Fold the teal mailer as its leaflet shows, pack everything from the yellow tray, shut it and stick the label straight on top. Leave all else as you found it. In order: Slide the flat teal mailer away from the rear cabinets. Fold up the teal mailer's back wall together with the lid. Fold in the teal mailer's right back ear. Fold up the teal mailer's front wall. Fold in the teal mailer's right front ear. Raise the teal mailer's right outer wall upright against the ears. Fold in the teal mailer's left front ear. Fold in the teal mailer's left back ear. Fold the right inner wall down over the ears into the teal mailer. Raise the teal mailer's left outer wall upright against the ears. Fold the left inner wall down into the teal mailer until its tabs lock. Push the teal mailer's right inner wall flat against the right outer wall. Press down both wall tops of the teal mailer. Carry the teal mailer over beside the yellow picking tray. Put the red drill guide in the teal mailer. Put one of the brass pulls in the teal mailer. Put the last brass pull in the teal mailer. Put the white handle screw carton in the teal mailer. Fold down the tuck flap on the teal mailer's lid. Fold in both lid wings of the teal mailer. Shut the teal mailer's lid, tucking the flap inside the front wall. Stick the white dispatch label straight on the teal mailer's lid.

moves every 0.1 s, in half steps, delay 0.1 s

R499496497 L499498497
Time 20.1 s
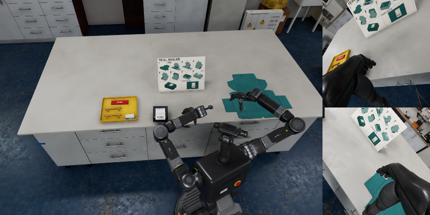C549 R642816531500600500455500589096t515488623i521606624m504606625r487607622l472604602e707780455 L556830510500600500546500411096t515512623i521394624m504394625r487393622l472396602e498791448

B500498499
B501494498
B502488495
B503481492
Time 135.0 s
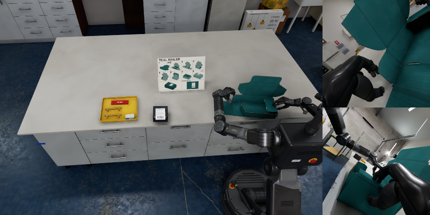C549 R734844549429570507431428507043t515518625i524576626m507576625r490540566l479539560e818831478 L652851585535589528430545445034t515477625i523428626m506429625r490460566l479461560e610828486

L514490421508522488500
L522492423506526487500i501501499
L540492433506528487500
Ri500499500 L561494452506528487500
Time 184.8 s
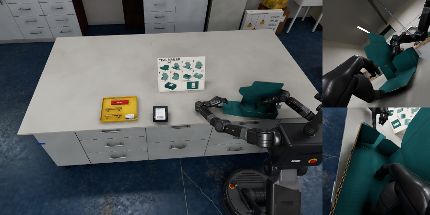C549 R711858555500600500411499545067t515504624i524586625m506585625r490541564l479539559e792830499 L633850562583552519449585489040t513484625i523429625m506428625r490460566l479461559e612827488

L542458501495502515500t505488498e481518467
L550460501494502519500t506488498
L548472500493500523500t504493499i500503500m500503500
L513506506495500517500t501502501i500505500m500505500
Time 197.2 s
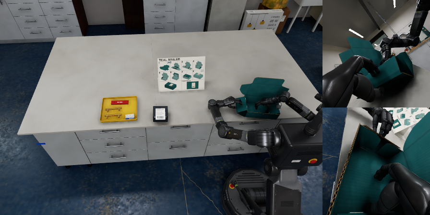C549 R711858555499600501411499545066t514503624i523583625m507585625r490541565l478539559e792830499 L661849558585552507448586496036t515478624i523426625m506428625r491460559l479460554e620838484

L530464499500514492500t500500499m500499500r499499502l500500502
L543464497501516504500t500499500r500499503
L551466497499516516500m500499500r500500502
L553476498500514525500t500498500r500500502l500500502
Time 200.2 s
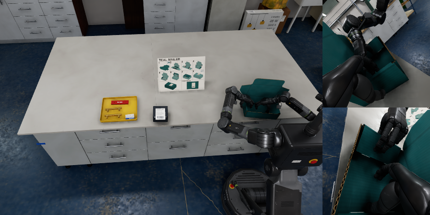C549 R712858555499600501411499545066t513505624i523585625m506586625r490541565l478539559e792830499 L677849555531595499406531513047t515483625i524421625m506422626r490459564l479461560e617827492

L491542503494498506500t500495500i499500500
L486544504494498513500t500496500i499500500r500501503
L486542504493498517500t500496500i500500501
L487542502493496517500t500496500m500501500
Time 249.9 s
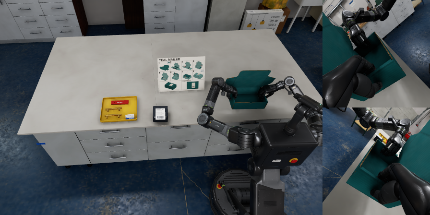C549 R699822553479598500402479497003t515536624i521554626m503555625r487556622l471557610e773814502 L637822552520598500402520498004t515465624i523446625m503446625r487446622l472443609e577816493

B500548501
B501552501
B501554501
B501556501
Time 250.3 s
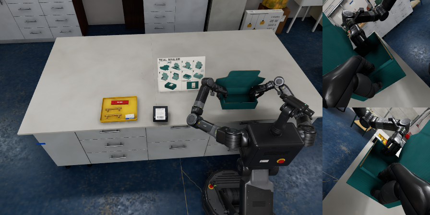C549 R679822553479598500402479497003t515536624i521554626m503555625r487556622l471557610e753814502 L617822551520598500402520498004t515465624i523446625m503446625r487446622l472443609e557816492

B501557501
R501496496 B501560501
Rt504539479i498477488r501493497l502494498 B501562502
B501564502
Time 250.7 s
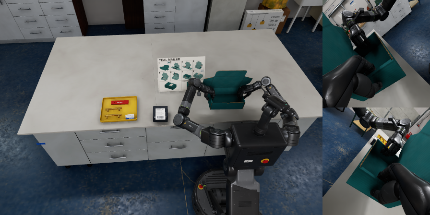C549 R655822553479598500402479496003t515536624i521554626m503555625r487556622l471557610e729814502 L593822551520598500402520498004t515465624i523447625m503446625r487446622l472443609e533816491

B501565501
B501567501
B501569501
B501570502
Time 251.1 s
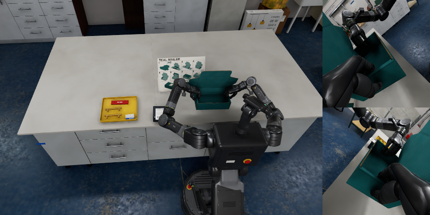C549 R627822552479598500402479496003t514536624i521554625m503555625r487556622l471557610e702814502 L565822550520598500402520497004t515465624i523447625m503446625r487446622l472443609e506816490

Lt504463481m502512494l501502499 B500572501
B500574501
B501574501
B501574502
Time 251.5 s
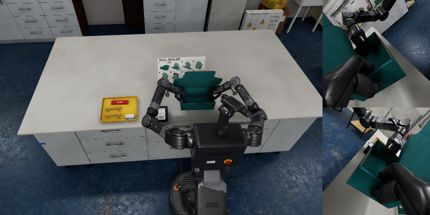C549 R597822551479598500402479496003t514536624i521554625m503555625r487556622l471557610e671814501 L535822549520598500402520497004t515465624i523447625m503446625r487446622l473443609e476816489

B501575502
B501575502
B501577501
B501577501
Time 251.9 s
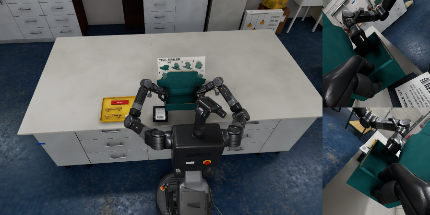C549 R565822550479598500402479495003t514536624i521554625m503555625r487556622l471557610e640814501 L503822548520598500402520496004t515465624i523447625m503446625r487446622l473443609e444816488

B501577501
B501577502
B501577502
Lm502512493r502512493l501501500 B501576502
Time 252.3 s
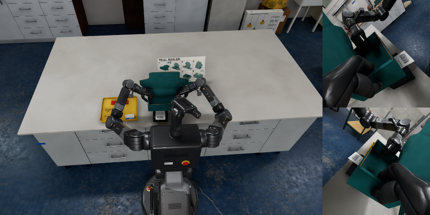C549 R533822549479598500402479495003t514536624i521554625m503555625r487556622l471557610e608814500 L471822546520598501402520496003t515465624i523447625m503446625r487446622l473443609e412816486

B501576501
B501576501
B501575501
B501574502
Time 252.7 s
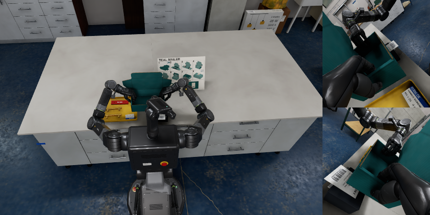C549 R501822548479598499402479494003t514536624i521554625m503555625r487556622l471557610e576814499 L439822545520598501402520495004t516465624i523447625m504446625r487446621l473443609e380816484

B501574502
B501573502
B501571501
B501569501
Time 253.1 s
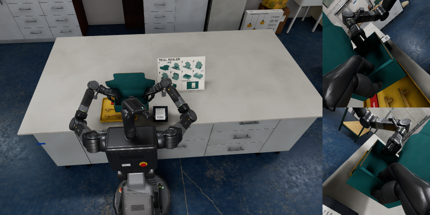C549 R469822547479598499402479494003t514536624i521554625m503555625r487556622l471557610e545814498 L407822544520598501402520495004t516465624i523447625m504446625r487446621l473443609e349816483

B501568501
B501566501
B501565501
B501563502
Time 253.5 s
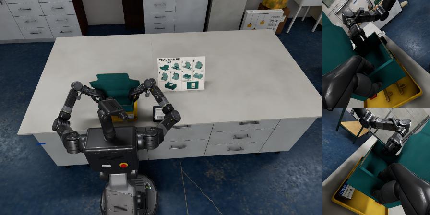C549 R440822546479598499402479494003t514536624i521554625m503555625r487556622l471557610e516814497 L378822542520598501402520495004t516465624i523447625m504446625r487446621l473443609e321816481

Ll499502500 B501561502
B501560501
B501557501
Ll501503499 B500554501
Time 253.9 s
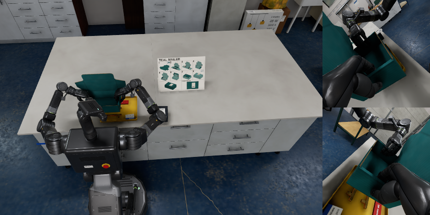C549 R414822545479598499402479493003t514536624i521554625m503555625r487556622l471557610e490814496 L352822541520598501402520494004t516465624i523447625m504446625r487446621l472443609e294816479

Ri498476487r501492496 B500552501
B501551501
B501548501
B501544501
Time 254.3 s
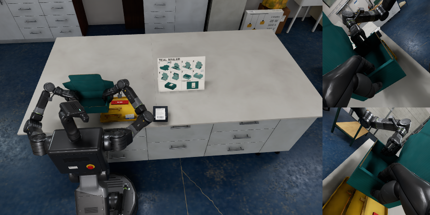C549 R392822543479598499402479493003t514536624i521554625m503555625r487555622l471557610e468814495 L330822539520598501402520494004t516465624i523447625m504446625r487446621l473443609e272816478

B500542500
B500539501
B500536501
B501533501
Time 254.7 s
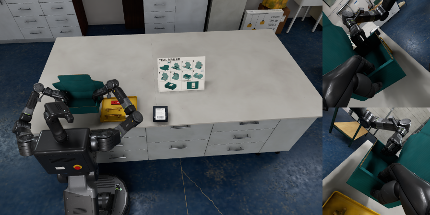C549 R374822542480598499402480493003t514536624i521554625m503555625r487555622l471557610e450814494 L312822538520598501402520494004t516465624i523447625m504446625r487446621l473443609e255816477

B501530500
B501527500
B500524500
B500521501
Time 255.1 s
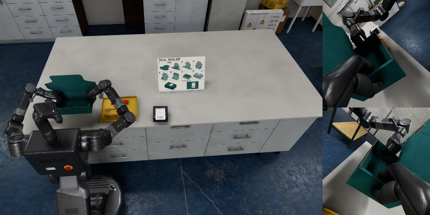C549 R361822542480598499402480492003t514536624i521554625m503555625r487555622l471557610e437814494 L299822537520598501402520494004t516465624i523447625m504446625r487446621l473443609e242816476

B500518501
B500515500
B500511500
B500508500
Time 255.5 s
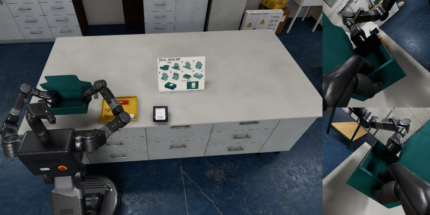C549 R353822541480598499402480492003t514536624i521554625m503555625r487555622l471557610e429814493 L291822537520598501402520494004t516465624i523447625m504446625r487446621l473443609e234816475

B500505500
hold
hold
R505526506 L505524506500500500500
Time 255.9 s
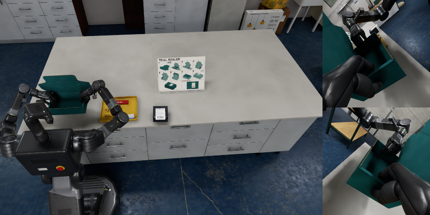C549 R351822541480598499402480492003t514536624i521554625m503555625r487555622l471557610e427814493 L289822537520598501402520494004t516465624i523447625m504446625r487446621l473443609e232816475

R503554516 L503552516
R504574522 L502572520
R504570522 L502572521
R504570520 L502572520503496499500
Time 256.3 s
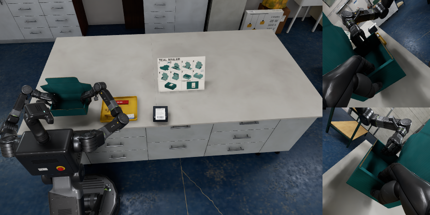C549 R351830544479598499402479492003t514536624i521554625m503555625r487555622l471557610e426817492 L289830539520598501402520495003t516465624i523446625m504446625r488446621l473444609e233819475

R504570520 L502568520
R503564518 L502562515
R502556513 L500556513
R502542507 L500544506
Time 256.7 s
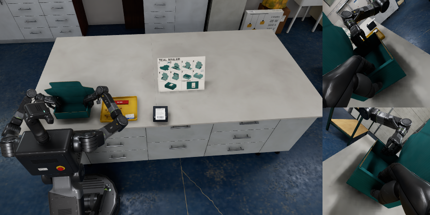C549 R352844548479598499402479492003t514536624i521554625m503555625r487555622l471557610e424822491 L290844543520598501402520494004t516465624i523447625m504446625r488446621l473443609e236823474

R502530501 L499530502
R503514499 L500514500
Rl501495499
Rr502493497
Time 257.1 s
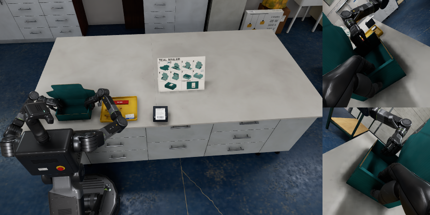C549 R352851549479598499403479492003t514536624i521554625m503555625r487555622l471557610e424824490 L290851544520598502402520494003t516465624i523447625m504446625r488446621l473443609e238825473

hold
Rt504538480l502494498
R501502498498502499500t501521492i499487494m501494497r500496498l501497499 Lt502480493i498510496m500506497r501506497l500501500
Rt499500500i500499500m500499500r499500500l499500500 L499500497t499500500i500501500m500501500r500501500l500500501
R503502499t500499500i500501500m500501500r499501500l500501500 L499498497t500501500i500499500m500499500r500499500l500499500
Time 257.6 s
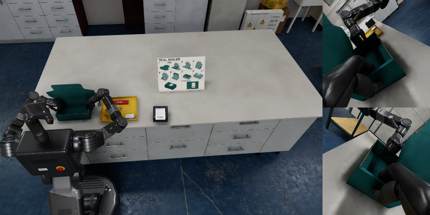C549 R352851549480598499402480492004t514535624i521554625m503555625r487556622l471557610e423824490 L290851544520598502402520494004t516465624i522446625m504446625r488446621l473443609e238825473

R503500499t500499500i500502500m500502500r500502500l500502500 Lt500501500i500499500m500499500r500499500l500498500
Rt500499499i500502499m500502499r500502500l500503500 L498498499t500501499i500498499m500498499r500498499l501499499
R503496499t500498500i500502500m500502500r500503500 L498496499t500502499i500498499m500498499r500498499l500497500
Rt500493500i500509500m500508500r500506499l500511499 L499494497t500508500i500490500m500490500r500488500l500490500
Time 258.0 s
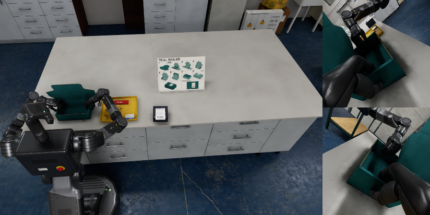C549 R352851549480598499402480493009t514533624i521557625m502558625r487558622l471560610e423824490 L290851544520598502402521493009t516467624i523443625m504443625r487443621l473441609e238826473

Rt501489500i500515499m501515499r501509499l501510499 L499492497t500510500i499485500m500486500r501489500l499486500
R501480496t501497500i500507500m501507500r501505500l501505499 L501480496t500505501i499492501m500492501r500492500l499492500
R499456496t501495500i500506500m501506500r500507501l501505500 L501456496t500506501i499492501m500492501r500493500l500492500
R500440494501502496500t500494500i500505500m501505500r500509500l500508500 L501440496499498504500t500505501i499495501m500494501r500493500l500494500
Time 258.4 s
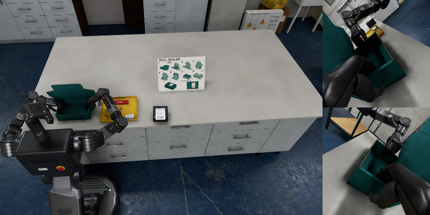C549 R352849549480598499402480493028t515526624i521569625m503569625r488566621l472569609e424823490 L289849544521598502402521493029t515476624i522431625m504432625r488432621l472429609e237825473

R501442490499506489500m501506500r500508500 L500442494498494512500i499495500
R502450486499508483500l500504500 L503450490498490518500r500497500
R500452485500510479500 L504452489498490520500
R500462487501508484500 L501462490497492516500
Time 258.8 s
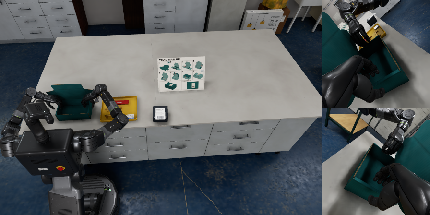C549 R353838547487599499401487497039t515520624i521574625m504575625r487575622l472577609e425818492 L289838543512599502401512488039t515480625i521426626m504426626r488426621l473423609e236821475

L500478494
hold
hold
hold
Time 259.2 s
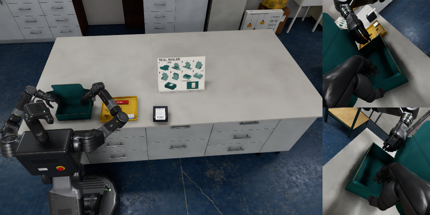C549 R353835546493600500400493500040t515520624i521574625m504575625r487575622l472577610e426815494 L289835542507600501401507486040t515480625i521426626m504426626r488426621l473423609e235818476

hold
hold
R501496496 L499498496
R501494496 L500496494
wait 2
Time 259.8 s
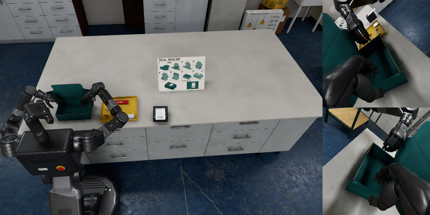C549 R353835546493600500400493500040t515520624i521574625m504575625r487575622l472577610e426815493 L289835542507600501401507486040t515480625i521426626m504426626r488426621l473423609e235818476

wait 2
Rt500497500i500504501
Rt500489501i501512502m500508501r500492497l501496499
Rt500478501i502523501m501519502r501476482l504479493
Rt501474499i502524499m502527501r502465458l506465476
Rt501479498m502523499r502476452l505469459
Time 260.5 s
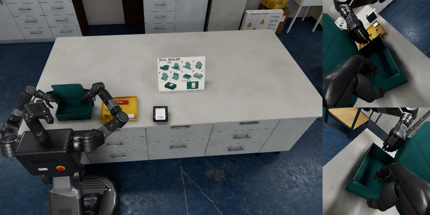C549 R353835546493600500400493500061t514509625i522587627m504583626r488564616l474570608e426815494 L289834542507600501401507486040t515480625i521426626m504426626r488426621l473423609e235818476

Ri501510498m501514498r501491465l502483462
Rl501497478
hold
Rr500500498l501500498
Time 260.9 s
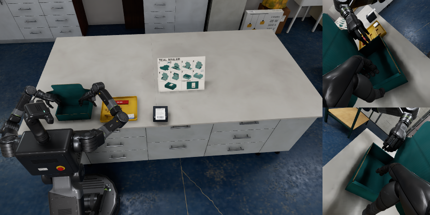C549 R353835546493600500400493500096t515489623i524605625m506606625r490540568l478538565e426815494 L289834542507600501401507486040t515480625i521426626m504426626r488426621l473423609e235818476

Rl501500498 Lt500503501i500497501m500499500
Lt499511501i501487502m500492501r500510496l500504499
Rl500500498 Lt500522500i502480501m501481501r501524483l503521493
Rl500500498 Lt500526498i503475498m502473500r502534459l506534476
Lt500521497m502476498r502523453l506532457
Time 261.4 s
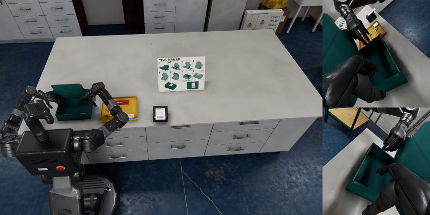C549 R353835546493600500400493500096t516488623i524604625m506606625r490540566l479539562e426815494 L289834542507600501401507486061t515491626i522413628m504417627r488437616l473431608e235818476

Lt500512498i501489497r501509465l503516463
Rl500501499 Ll500503476
Ll500499491
Li500499500r500500498
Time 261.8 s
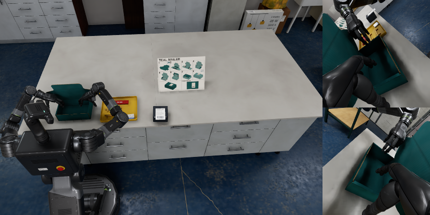C549 R353835546493600500400493500096t516488623i524604625m506606625r490540566l479539560e426815494 L289834542507600501401507486096t515512623i524395624m506394625r490460568l479461564e235818476

Ll501500498
hold
Ll500500499
hold
hold
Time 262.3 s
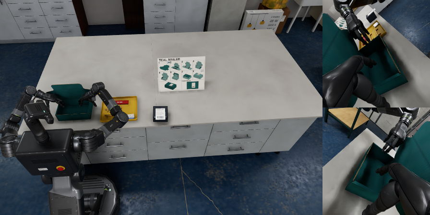C549 R353835546493600500400493500096t516488623i524604625m506606625r490540566l478539560e426815494 L289834542507600501401507486096t515512623i524394624m506394625r490460566l478461560e235818476

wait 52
R541490496501516503500t499507501i500497500m500496500 L463482492502484501500t500497501i500506501m500504500
R581484494501530509500t499513501i500491500m500491500e567512452 L428466488502468501500t500492501i500512501m500510500
R604480489505534518500t500515501i500489500m500488500 L419464485504460495500t500488501i500514501m500513500
R595484479508528528500t500512500m500488500 L438474485507462490500t500488500i500512500m500513500
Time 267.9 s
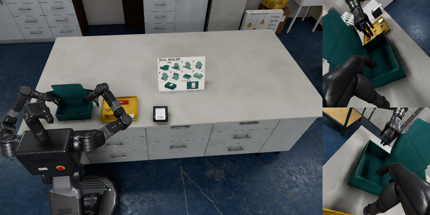C549 R363833546489599502401489512086t515498624i523597626m506600625r490540566l478539560e433816489 L280831541507600503404507473090t515507624i524404625m506400625r490460566l478461560e230817473

R591486476511524533500t500512500i500492499m500488500 L451484489511462485500t500489500i500512500m500513500
R589488476511524533500t500507500i500488500m500488500 L457486491512464483500t500488500i500511500m500512500e456510434
R587488477511524533500t500507500i500489500m500489500 L461488490512464483500t500486500i500512500m500512500e460510433
R587490477511524533500t501513499i500496500m500497499r500500499l501500499 L460488487512464483500t500488500i500512500m500512500
